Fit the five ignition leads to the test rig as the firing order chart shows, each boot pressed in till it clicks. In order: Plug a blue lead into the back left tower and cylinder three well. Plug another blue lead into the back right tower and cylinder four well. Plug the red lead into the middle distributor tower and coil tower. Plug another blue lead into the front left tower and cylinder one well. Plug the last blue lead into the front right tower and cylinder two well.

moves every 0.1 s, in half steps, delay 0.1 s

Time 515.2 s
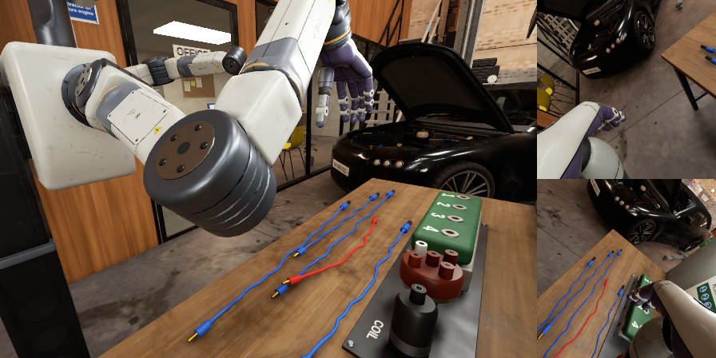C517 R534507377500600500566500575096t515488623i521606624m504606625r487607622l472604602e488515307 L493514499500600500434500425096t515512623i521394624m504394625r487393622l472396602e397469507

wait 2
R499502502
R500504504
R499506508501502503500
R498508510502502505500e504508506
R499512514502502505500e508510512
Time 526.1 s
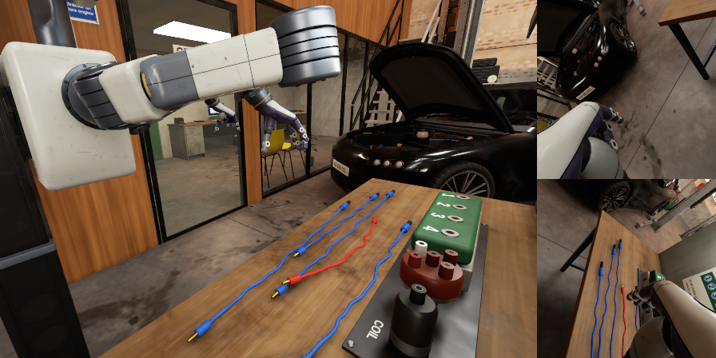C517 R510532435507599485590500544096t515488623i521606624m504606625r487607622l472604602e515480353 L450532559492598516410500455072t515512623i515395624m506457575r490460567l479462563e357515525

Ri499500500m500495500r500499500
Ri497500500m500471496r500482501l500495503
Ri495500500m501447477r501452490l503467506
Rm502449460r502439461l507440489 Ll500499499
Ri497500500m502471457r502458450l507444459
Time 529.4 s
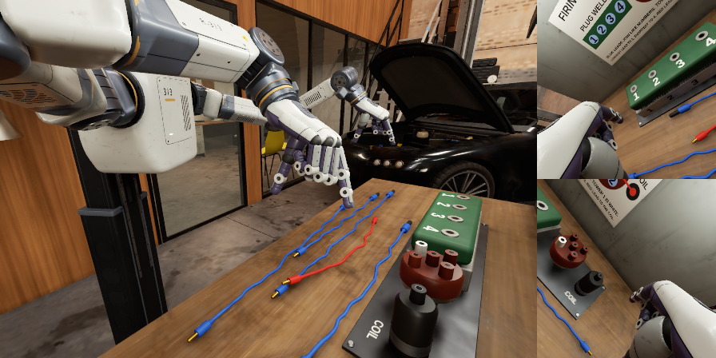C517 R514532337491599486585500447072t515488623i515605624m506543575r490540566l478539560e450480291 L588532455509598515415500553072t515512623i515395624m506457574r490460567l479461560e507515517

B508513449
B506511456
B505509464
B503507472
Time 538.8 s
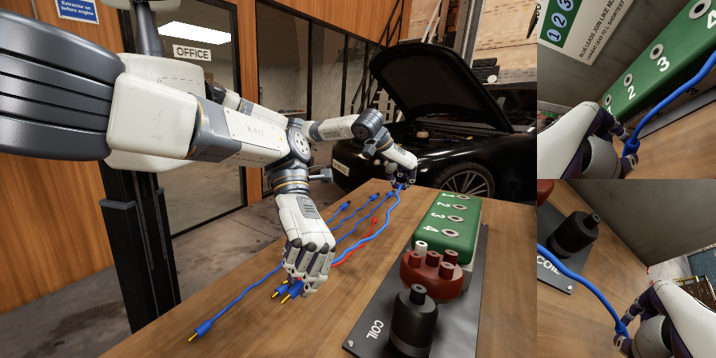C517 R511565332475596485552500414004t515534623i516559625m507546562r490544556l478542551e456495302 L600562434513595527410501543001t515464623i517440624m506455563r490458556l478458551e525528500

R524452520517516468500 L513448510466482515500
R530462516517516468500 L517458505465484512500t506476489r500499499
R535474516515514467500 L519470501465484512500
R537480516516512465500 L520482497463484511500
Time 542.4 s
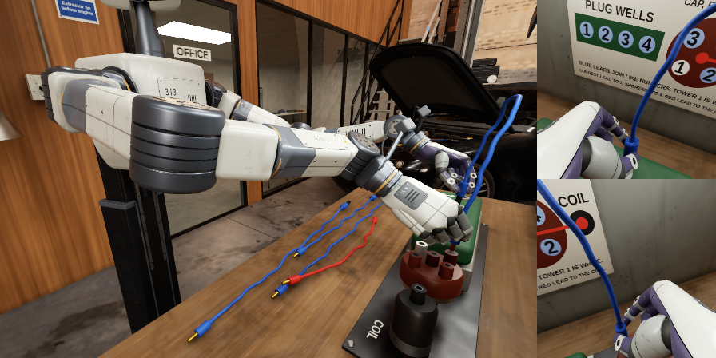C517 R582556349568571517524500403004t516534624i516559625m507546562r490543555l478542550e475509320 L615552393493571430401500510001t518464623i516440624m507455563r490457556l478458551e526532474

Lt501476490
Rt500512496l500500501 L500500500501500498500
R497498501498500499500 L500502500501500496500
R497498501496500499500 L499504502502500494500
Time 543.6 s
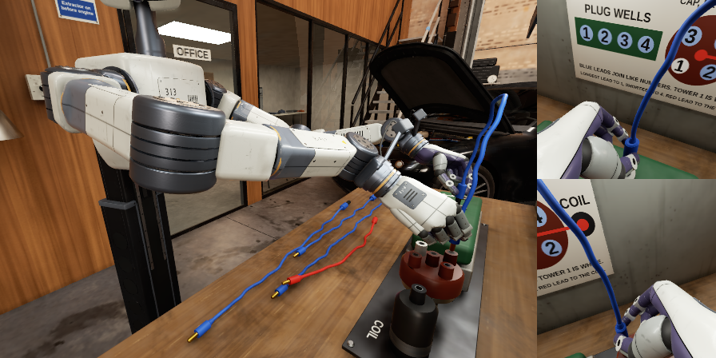C517 R582555349569571516524498403004t515534624i516559625m507546562r490543555l478542551e475509320 L615553393496572431401504510001t517464623i516441624m507455563r490457556l478458551e525534475

hold
hold
L500506500
L500514500
R500502500 L498520499
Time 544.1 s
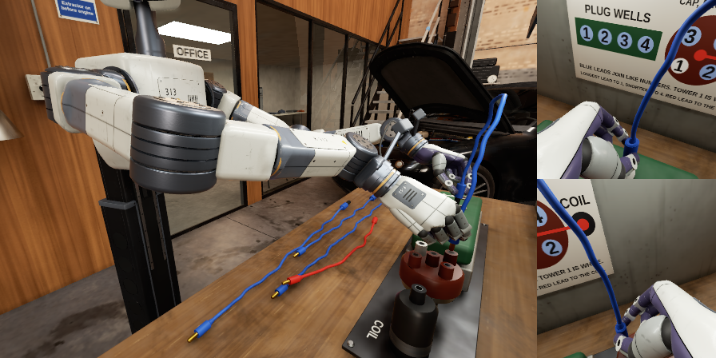C517 R582555349569571516524498403004t515534624i516559625m507546562r490543555l478542551e475509320 L615553393496573431401504510001t517464623i516441624m507455563r490457556l478458551e525534476

R500504500 L500520500t501476489
R500510500 L500518500
R500512500 L500514500
R500510500t500511497i502487495 L501508498
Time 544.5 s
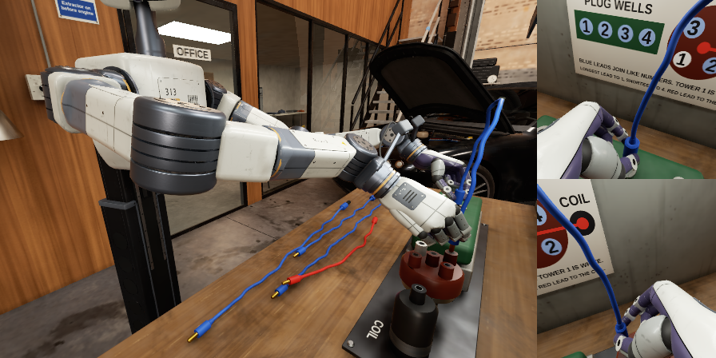C517 R582556349569571516524498403004t515534624i516559625m507546562r490543555l478542551e475509321 L615557393496572431401504510002t516465623i516440625m507455563r490457556l478458551e524536475

L500508500
hold
hold
hold
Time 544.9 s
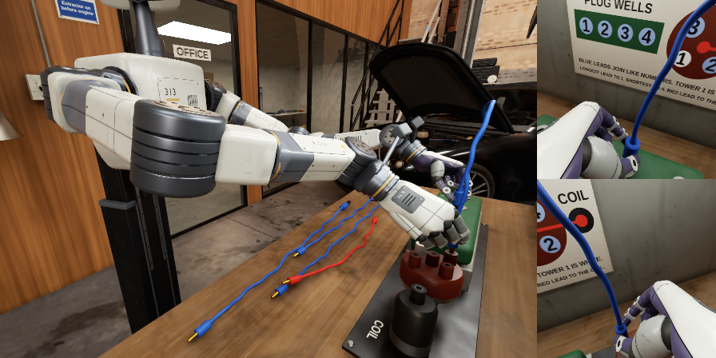C517 R582557349569571516524498403004t515533624i516558625m507546562r490543555l478542551e475510321 L615557393496572431401505510004t517466623i516439625m507455563r490457556l478458551e524536475

Rt501513496
hold
R503502499 Lt500472488
hold
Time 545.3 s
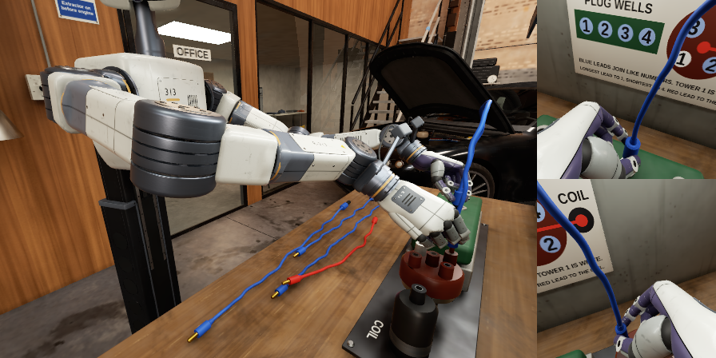C517 R582558349569571516524498403004t514533624i516558625m507546562r490543555l478542551e475510321 L615557393496572431401505510005t517467624i515439625m507455563r490457556l478458551e524536475

hold
hold
L500502500
L500496500
L500492500
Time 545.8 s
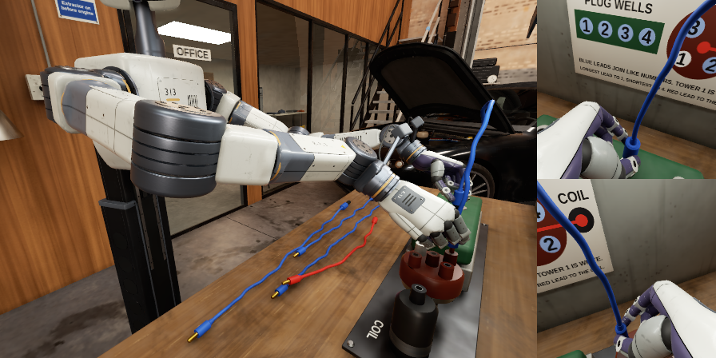C517 R582558349569571516524498403004t514533624i516558625m507546562r490543555l478542551e475510321 L614557393496572431401505510005t516467624i515439625m507455563r490457556l478458551e524536475

L501492498
L501494498
hold
hold
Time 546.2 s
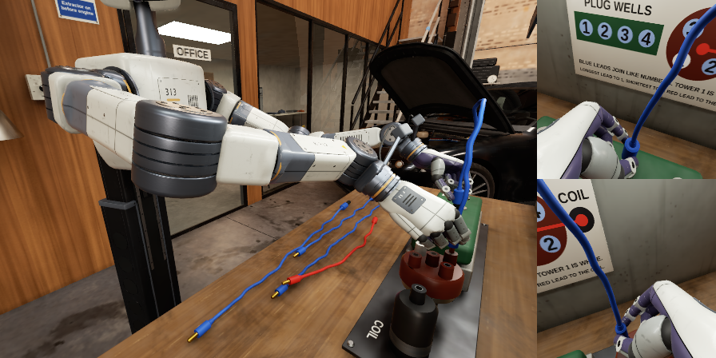C517 R582558349569571516524498403004t514533624i516558625m507546562r490543555l478542551e475510321 L615556393496572431401504510005t513467623i515439625m507455563r490457556l478458551e524535475

hold
hold
hold
Lt506472488
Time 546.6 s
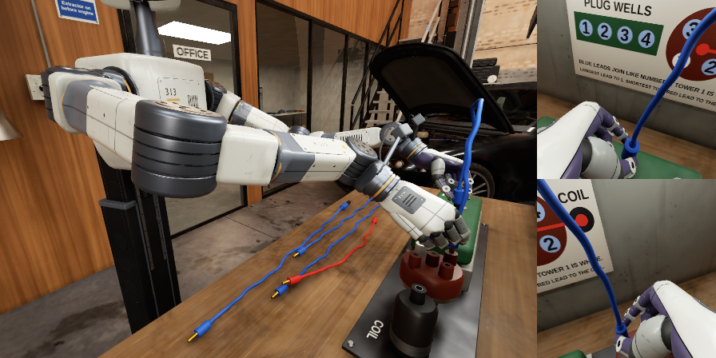C517 R582558349569571516524498403004t514533624i516558625m507546562r490543555l478542551e475510321 L615556393496572431401504510005t513467623i515439625m507455563r490457556l478458551e524535475

hold
L499498497500500506500
L500498496498500510500
L500496496
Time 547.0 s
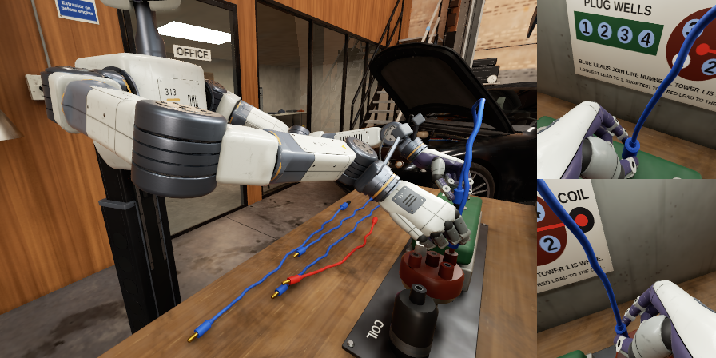C517 R582558349569571516524498403004t514533624i516558625m507546562r490543555l478542551e475510321 L614556393495572431401503510005t514467624i515439625m507455563r490457556l478458551e525535475

hold
R500500500 L500500500
hold
hold
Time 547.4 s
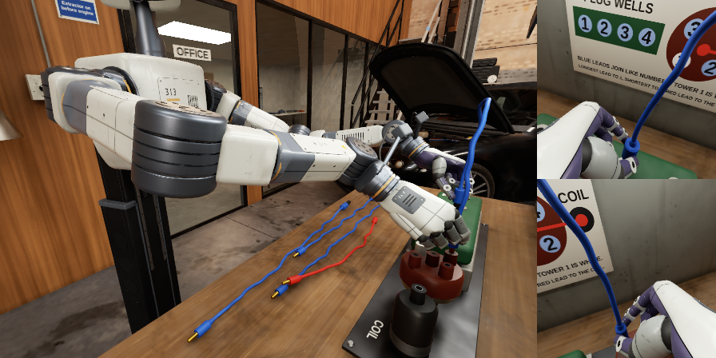C517 R582558349569571516524498403004t514533624i516558625m507546562r490543555l478542551e475510321 L614555392493572431401500510005t514467624i515439625m507455563r490457556l478458551e525534474

hold
L502502501
L504504500
hold
L501504498
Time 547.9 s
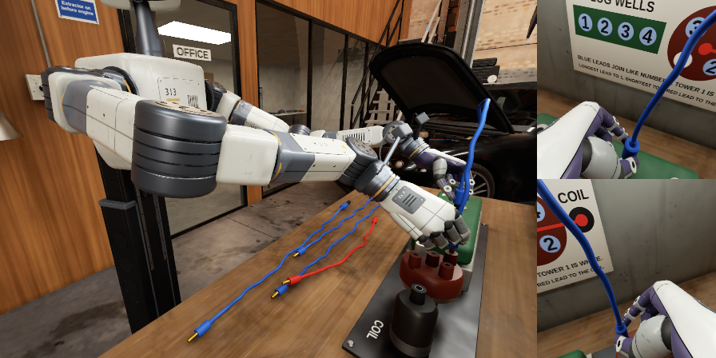C517 R582558349569571516524498403004t514533624i516558625m507546562r490543555l478542551e475510321 L615556392493572431401500510005t514467624i515439625m507455563r490457556l478458551e525534474

L500508500
L500512500
L500510500
Lt506471488
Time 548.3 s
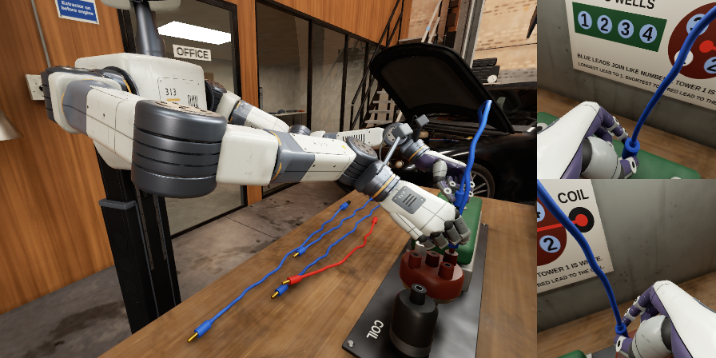C517 R582558349569571516524498403004t515533624i516558625m507546562r490543555l478542551e475510321 L615557392493572431401500510005t514467624i515439625m507455563r490457556l478458551e525534473

hold
hold
L500504500
L500506500
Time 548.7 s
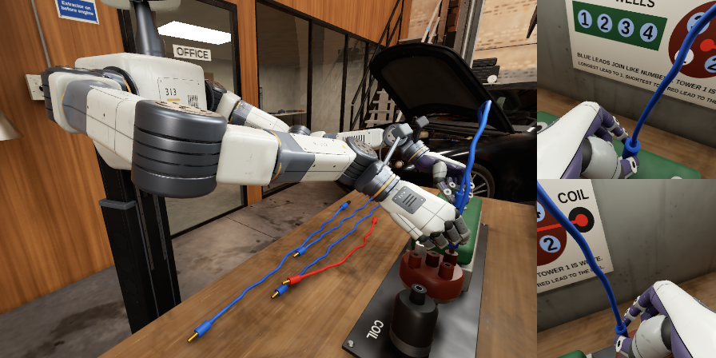C517 R582558349569571516524498403004t515533624i516558625m507546562r490543555l478542551e475510321 L615558392493572431401500510005t514467624i515439625m507455563r490457556l478458551e525534473

L500506500
hold
hold
hold
R500510500 L498516499
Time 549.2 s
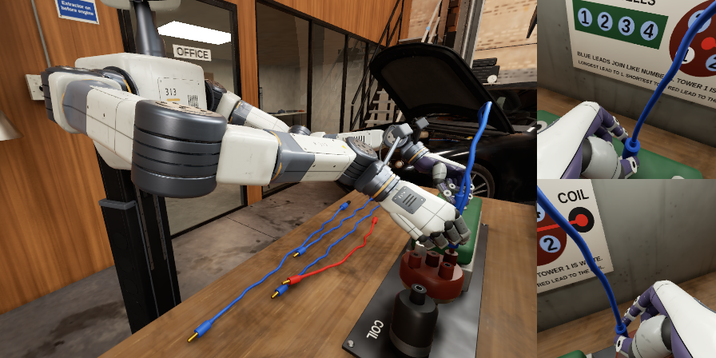C517 R582558349569571516524498403004t515533624i516558625m507546562r490543555l478542551e475510321 L615559392493572431401500510005t515467624i515439625m507455563r490457556l478458551e525535473

R500518500 L498530499
R500526500499500502500t502515495i502487495e504506506 L500540500
R502532501t502518494i503484494 L500548500
R504532500t502520492i504481492 L501552498
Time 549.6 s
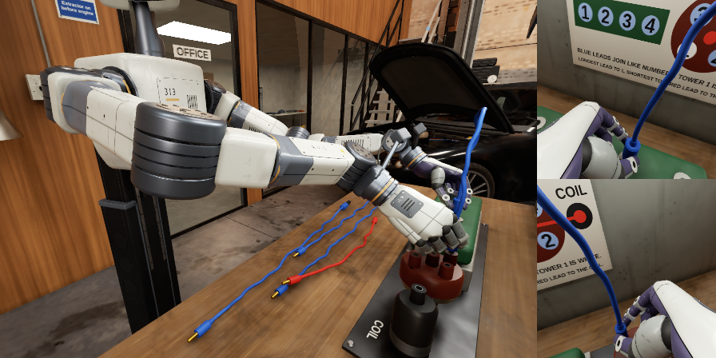C517 R582560349569571516524498403004t516533624i516558625m507546562r490543555l478542551e475511321 L615562392494571430401501510005t516467624i515439625m507455563r490457556l478458551e524536472

R503536499t501523491i504478491 L500556500
R504538500t500525489i503475488 L499558497
R504538500t499527488i503472486 L501554498
R504536500 L501546498t502472488
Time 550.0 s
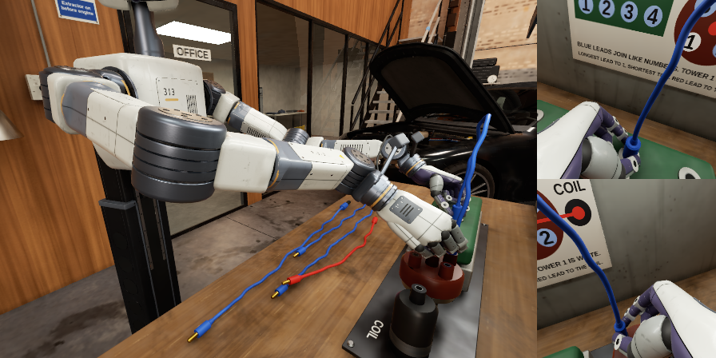C517 R582562349570570515524497403003t518534624i516558624m507546562r490543555l478542551e476512322 L615567393494571429401502510005t517467624i515439625m507455563r490457556l478458551e523537471

R504536500t500528488i505474487 L499546497
R504534500
R504530500 L499542497
R504520500 L499528497
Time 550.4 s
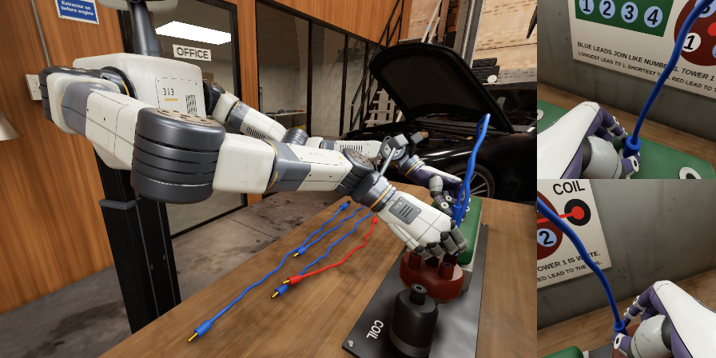C517 R581562349570570515524497403003t519534624i517558624m507546562r490543555l478542551e476513322 L615567393495570429401503510005t518467624i515438625m507455563r490457556l478458551e523537471

R504508500 L499512497
R504498500 L499502497
R504492500e501486498 L499494497
L499494497
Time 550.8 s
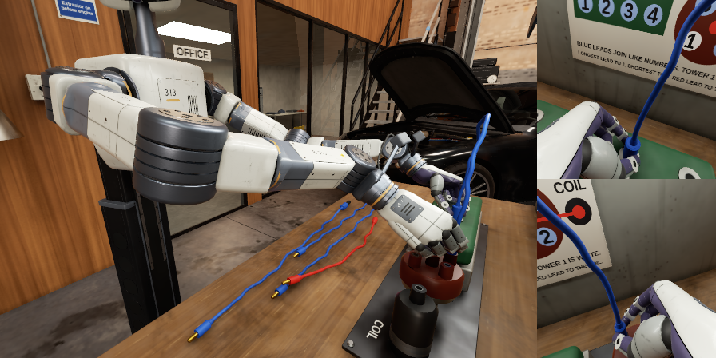C517 R582562349568571516524498403003t517534624i517558624m507546562r490543555l478542551e475512322 L615566393493571430401501510005t516467624i515438625m507455563r490457556l478458551e523537472

R502494501t503528487
hold
hold
hold
R500498500 L498498499
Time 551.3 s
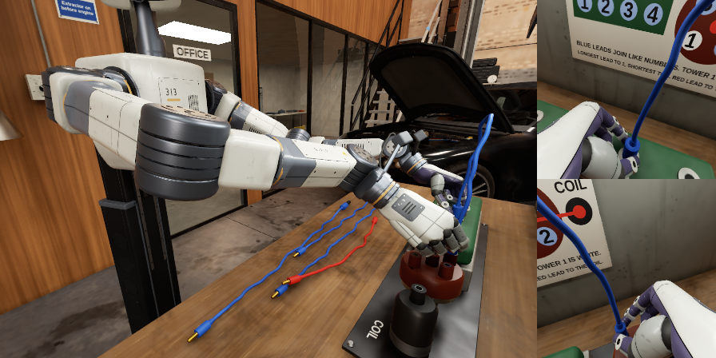C517 R582561349568572516524498403003t517534624i516558624m507546562r490543555l478542551e476511322 L615566392493572431401500510005t515467624i515438625m507455563r490457556l478458551e523537472

R500500500t502522492i503480492 L498500499t503478492i504522492
Rt501508498i501493498 Lt501492498i501508498
Rt500499500i500501500 Lt500501500i500499500
Rt500497500i500503500 Lt500503500i500497500
Rt500497500i500503500 Lt500505500i500496500
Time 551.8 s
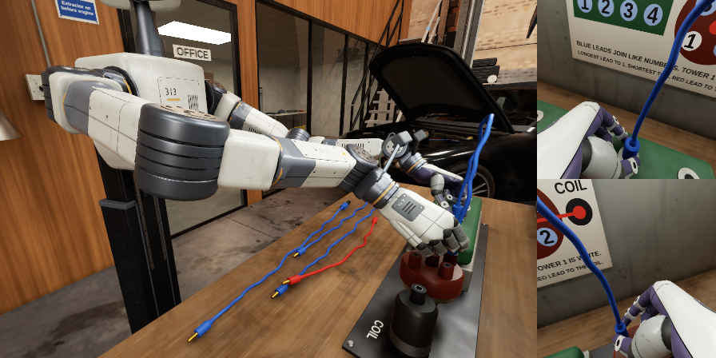C517 R582561349568571516524498403006t516532624i516560625m507546562r490543555l478542551e476511322 L615566392493572431401500510008t515469624i515436625m507455563r490457556l478458551e523537472

L500502500t500507500i500494500m500501505r500502504l501502502
Rt500498500m500500501 Lt500505500m500501504r500501503l501503503
Rt500498500i500502500m500498504r500499502l500500503 Li500499500m500500506r500502506l500502505
Rt499498500m500498508r500498506l500498504 Lm500500506
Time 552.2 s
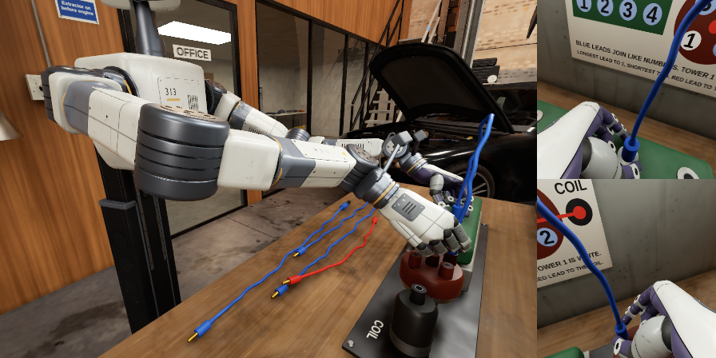C517 R582561349568571516524498403010t516529624i516562625m507545563r490543555l478542551e476511322 L615566392493572431401500510017t515475624i515430625m507456567r490459559l479461554e523537472

Ri499502500m500499504r500496506l501497506 Lm500500506l500500503
Rm500500507r500498506l501499503 Lm500501503r500500502
Ri499501500r500500504l500500502 Lm500500502r500500502l501500502
Rm499500505r500501503l500500502 Lr500500502
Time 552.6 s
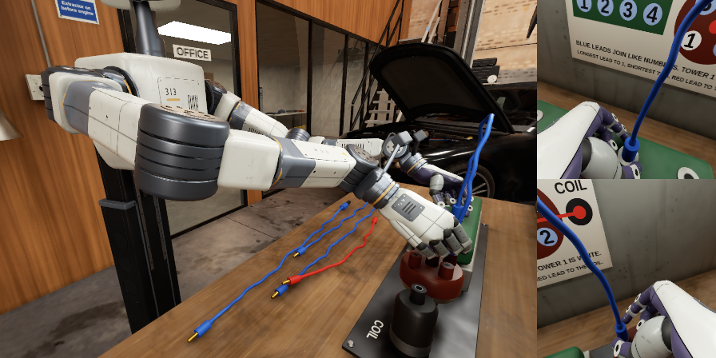C517 R582561349568571516524498403011t516528624i515565625m507543571r490540563l478540557e476511322 L615566392493572431401500510016t515475624i515431625m507457573r490460563l478461557e523537472

Rr500500502 Lr500500502l500500502
R490492498 L501490509
R474474494 L502474527502500501500
R460462499495498507500l501499501 L501462546510502497500
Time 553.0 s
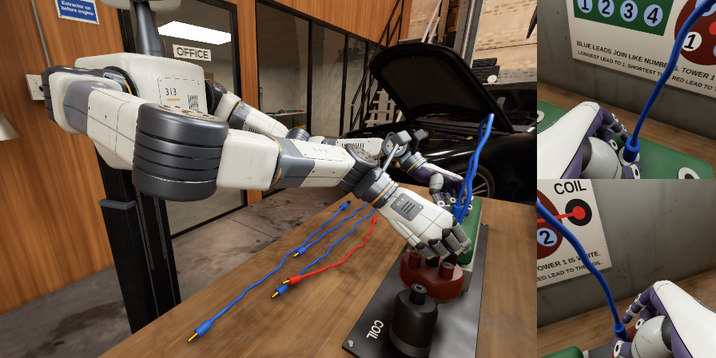C517 R581560349568571516524498403012t515528624i515566625m506543574r490540565l478540559e475511321 L615565393493572431401500510017t515475624i515431625m507457574r490460565l479461560e523537472

R450462513488494521500e492460482 L494462560521508491500e510488556
R446474533484490530500t500503500i501498500e504456495 L489472573531510486500t500502500i500498500
R446484550481488533500t501511498i502490498m500500498r500500498l500500498e512462507 L484484584536512486500
R442494561480488535500t500504499i501496499m500501500r499500500l500500499e521472519 L480492591536512486500i500498500
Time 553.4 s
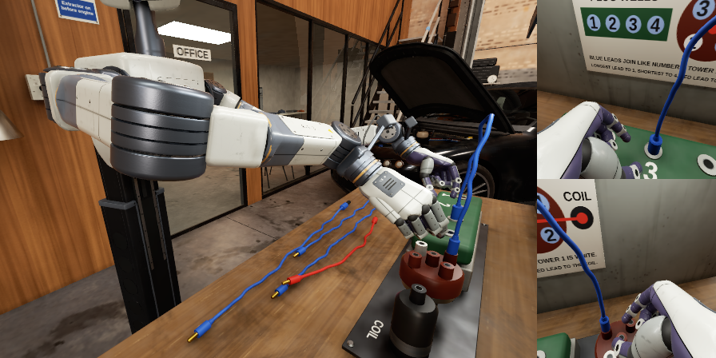C517 R570554352557581512529494405009t516530624i516564625m506543574r490540566l479539559e473504317 L614559407495583444401505515018t515476624i515430625m507456574r490460565l478461560e525535483

R441494563479490537500t499497501i499503501m500500501r500500501l500500501e526474527 L477496592536512486500
R440496565479490537500e531474536 L477496592536512486500
R443498564480488535500e529476535 L478496588536512486500
R447510559482488536500t500498500e530484540 L482504585536512486500
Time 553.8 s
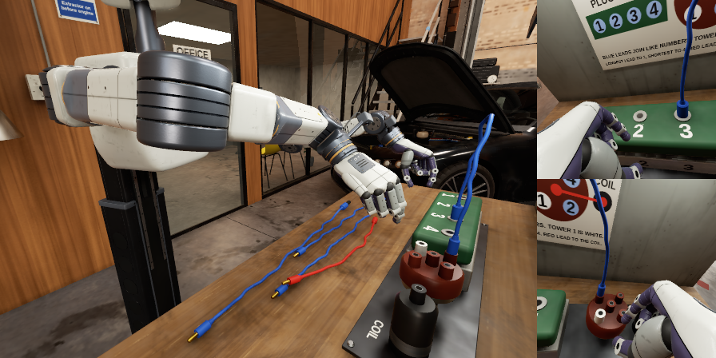C517 R557553365535594503539488409010t515530624i515565625m506543574r490540566l479539560e478499322 L609558427501594467404510525020t515477624i515429625m507456574r490460565l478461560e523534499

R454520553481488538500 L488512581536512486500
R460530549479490537500 L492520574536512486500
R463538546480490535500 L493530572537512487500
R464538544480488535500 L496528571538510485500
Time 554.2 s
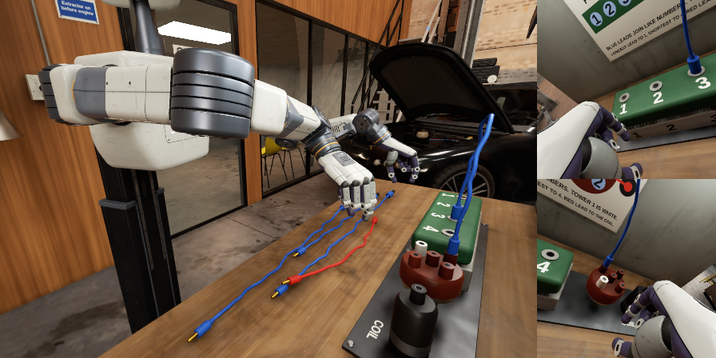C517 R546558375511599491549487414011t515528624i515565626m506543574r490540566l479539560e484497331 L607561444509599491407512536020t515477624i515429625m507456574r490460565l478461560e520532511

R464538542480488535500 L496528571536510484500
R464538544481490533500e526510560 L494528571536512486500
R464540544481490533500e528500567 L495528573536512486500
R465538544480490535500 L496530571536512486500e480494541
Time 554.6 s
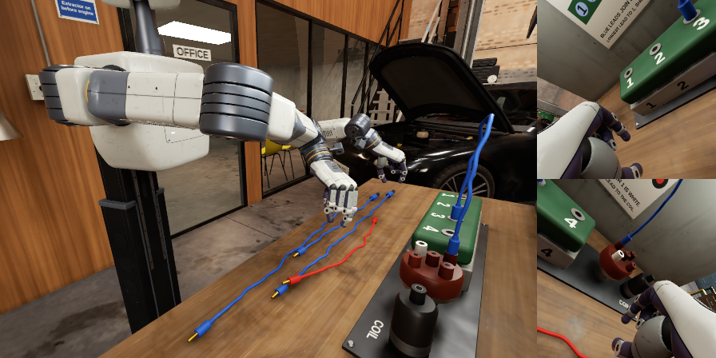C517 R538566383488597477559488420011t515528624i515565626m506543574r490540566l479539560e490499342 L606567460520597516412511546020t515477624i515429625m507456574r490460565l478461560e516531519

R466538543480488535500e516534564 L495532573536510486500e478490541
R464540542480488535500e509556559 L496530571536510484500
R463544539481490533500e508546563 L493534568536512484500
R468542537481490531500e509520570 L494534560536512486500
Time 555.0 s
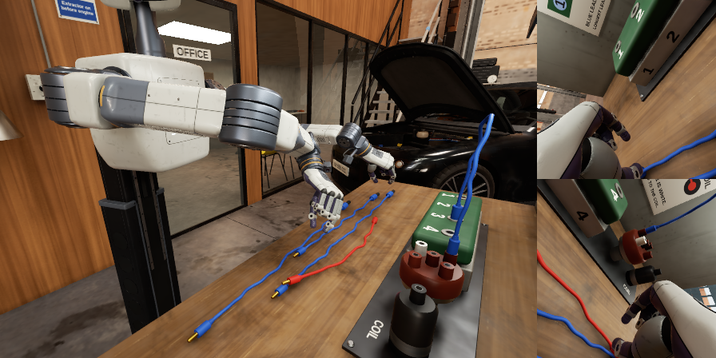C517 R530573391468587462567493427011t515528624i515565626m506543574r490540566l479539560e493505356 L606573476532587538417507555020t515477624i515429625m507456574r490460565l478461560e511529528

R474542533483490532500e508512572 L494538554533510487500
R478540528485490528500e503518563 L498538544528508488500
R482536523488494519500e498518549 L498536538521506491500
R485526516494496510500 L498526527513504494500
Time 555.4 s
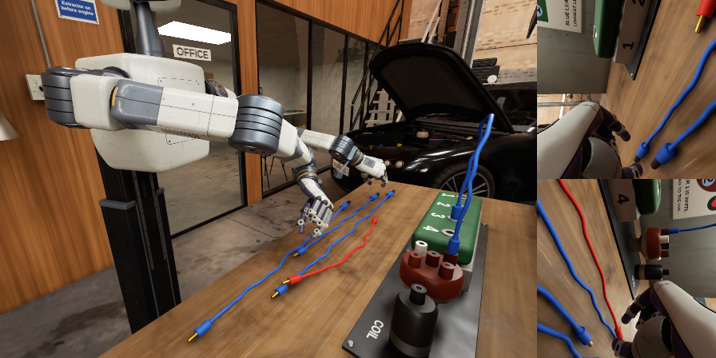C517 R524581397454573450573499432011t515528624i515565626m506543574r490540566l479539560e495509370 L605580487543573553421501562020t515477624i515429625m507456574r490460565l478461560e507530532

hold
R497504501 L499504502
hold
hold
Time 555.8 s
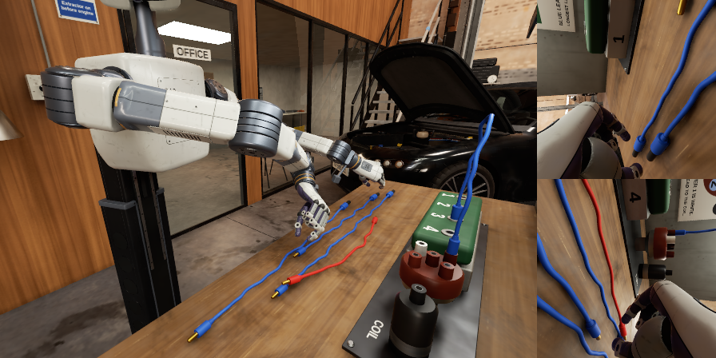C517 R522584398453571448574500433011t515528624i515565626m506543574r490540566l479539560e494511374 L605582489545571555422500563020t515477624i515429625m507456574r490460565l478461560e506530533

R498518499 L498520499500510500500
R496536499e491536501 L496538500500518500500
R496546499e487552501 L496548500500514500500
R498544499e486550503 L498544499
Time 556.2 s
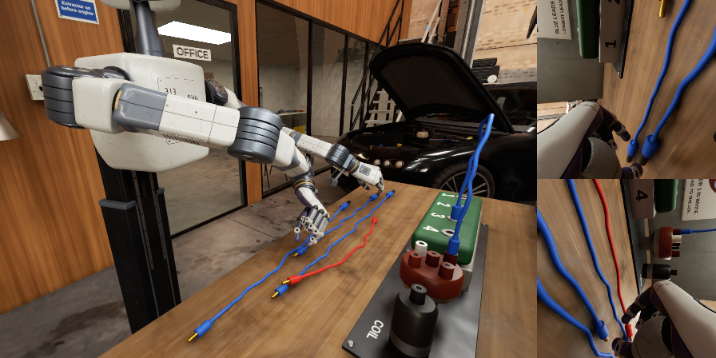C517 R522588398452571448574500433011t515528624i515565626m506543574r490540566l479539560e494515374 L605587489549570552427500568020t515477624i515429625m507456574r490460565l478461560e505531534

R500536500e488538504 L499536497
R500524500500500500500e492526503 L500522500
R500514500e495516502 L500512500t501493499i501508498m500500499l500500499
L500508500t500497500i500503500m499500500l501500500
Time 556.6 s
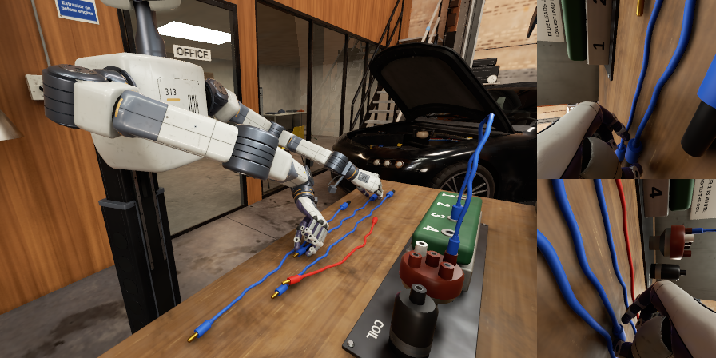C517 R522595398452571448574500432012t514528624i515565626m506543574r490540566l479539560e491523375 L604594489549571551428500569019t515477624i515429625m507456574r490460565l478461560e504533533

Lt501490498i501510498m500500499r500500499l501500499
R499504497 Lt499502501i499497501m500500501r500500501l500500501
Rt503501501 Lt501491498i501508498m500500499r500500499l500500499
Rt502505500i500495500 Lt501483495i502516495m500500497r500500497l500500497
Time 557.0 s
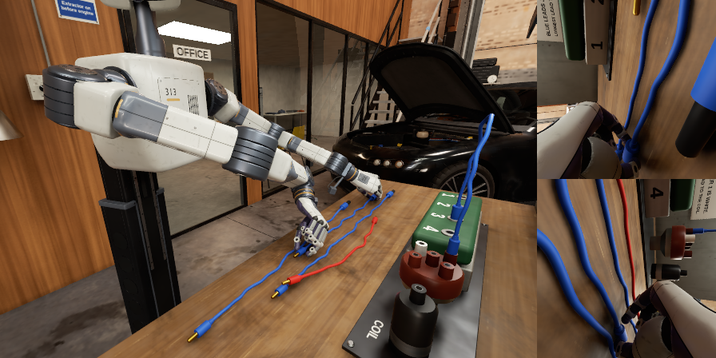C517 R522595398452571448574500432011t513528624i515565626m506543574r490540566l479539560e491524375 L605595489549571551428500569011t515472624i516434625m506457574r490460566l479461559e504534532

Lt503472490i504527489l501500497
Rt502501500i500494500 Lm500500497r500500497l501499497
Ri501494500 Lt503475490i503525489m500500497r500500497l501499498
Ri501494500 Lm500500497l500500498
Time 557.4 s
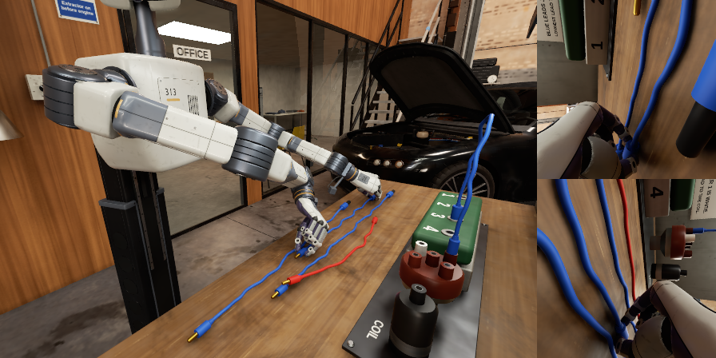C517 R522595398452571448574500432006t514531624i515560626m506543574r490540566l479539560e491524375 L605594489549571551428500569002t515465623i519440624m506456570r491460562l479461556e504534532

Ri501492499 Lt504476490i502524489m500500497r499500497l500500498
Rt501507498i502491497 Lm500500497l500500498
Rt502520494i504480492m500500497r500500498l500500498
Rt503530488i506470485r500500497l501500497 Lm500500497r500499498l500499498
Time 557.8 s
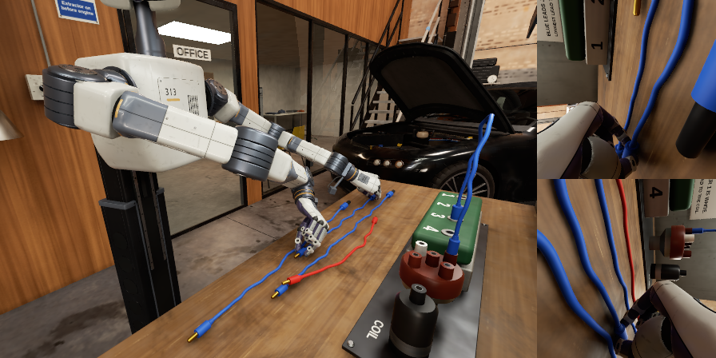C517 R522595398452571448574499432005t515531624i516557626m506543574r490540566l479539560e491524375 L605595489549571551428500569001t515465623i516441624m506456566r490460559l479460553e504534532

Rt504531487i506468483m500500497
Rt504530487m500500497r500500497l501501497
Rm500500497r500500497 Lm500499499r500499499l500499499
Rm500500497l500500498
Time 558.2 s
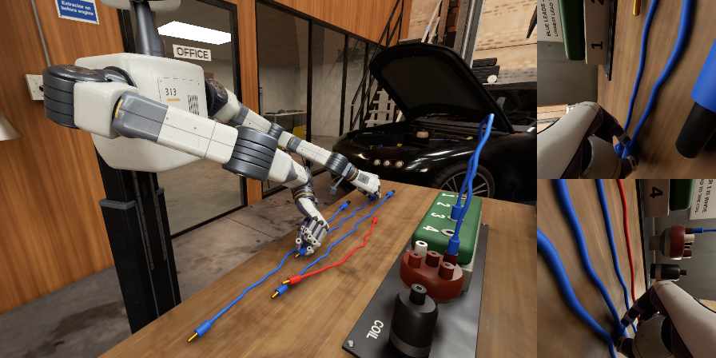C517 R522595398452570447574499432002t514533624i516557626m506544570r491540562l479540556e491524375 L605595489549571551428500569001t515465623i516441624m507456563r490459557l478459552e504534532

Rm500500497r500500497l500500498
Lr500498499
R500500500m500500497r499500497l500501498 L500496500
R500482500e507478494 L500476500
R499458497503502497500m500500497r500501498l500501498e515454484 L503450497497498503500
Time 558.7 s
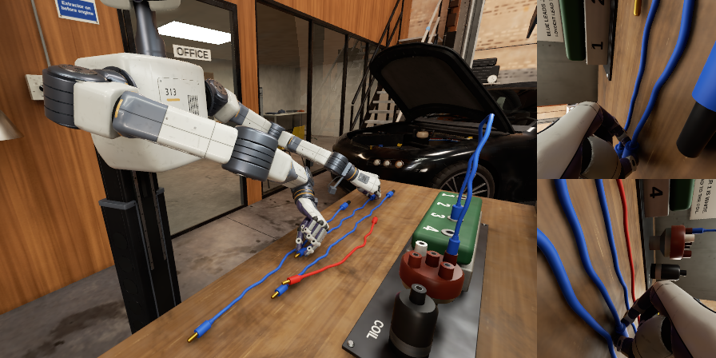C517 R522595398452571448574500432002t514533624i516557626m506544566r490540558l479540553e491524375 L604594489549571551428500569001t515465623i516441624m507455563r490457556l478458551e504534532

R506436485510510491500t504527489i506470485m500501498e516438459 L509430488490490509500
R510426469517516485500t502520493i504477490m500501498r500501499e512436432 L514420475483482515500
R514428452521520478500t503521492i505476489r499501499l500501499 L517422457477478519500
R514436443522520476500t503524491i504473487r499502499 L516430444475476520500
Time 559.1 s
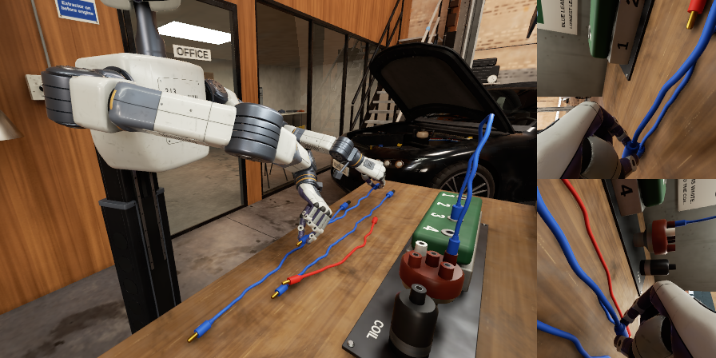C517 R523582394455578457569500427003t514533624i517557626m506545563r490541557l479541551e494513367 L606580486540578549422501563001t515465623i516441624m507455563r490457556l478458551e507529533

R514438437520522476500t504527489i505470485e487448407 L513432439473476520500
R513438434518522475500t505530487i507468483e480442408 L512432436472476517500
R513438434518520475500t504527489i505471485r500501500e473448410 L509432433472476517500
R512438436519518473500t503519494i503479491r500501499e466462412 L507434432472478517500
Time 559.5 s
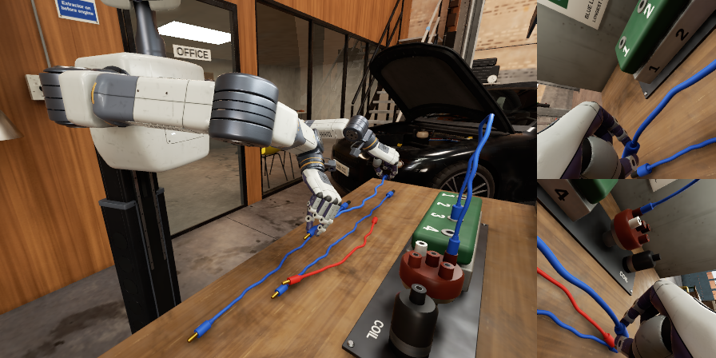C517 R527570382466591476557500418003t513533624i516557626m506545563r490542556l478542551e491502348 L608566473521590537413501549001t515465623i516441624m507455563r490457556l478458551e515527524

R512440436517518472500t503514496i503484494e462466416 L506434429471480514500e519494467
R513440434516518470500e456468421 L502436430469480514500e530488451
R512448436516518470500t505514496e454474426 L499444431467480513500e525490452
R511456438514518469500 L495454429467480513500
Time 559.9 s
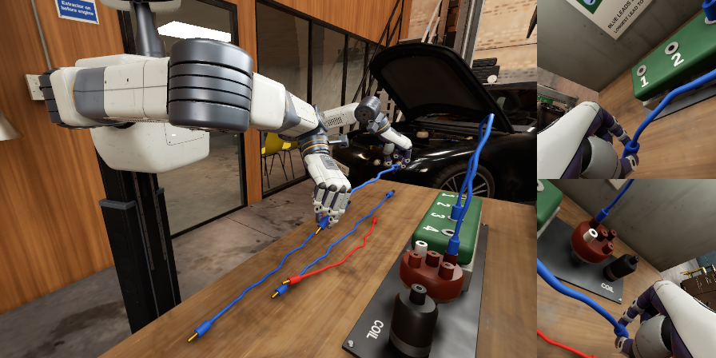C517 R530558370483598491546500411004t512532624i518557626m506545563r490543555l478542550e484495330 L608553458507598519406500535001t515465623i516441624m507455563r490457556l478458551e522525514

R514472441515516467500 L492472426466482510500
R520480443515514467500 L491480419464484510500
R527486448513512466500 L486486411464486510500
R535486456511512466500 L480486402465488508500
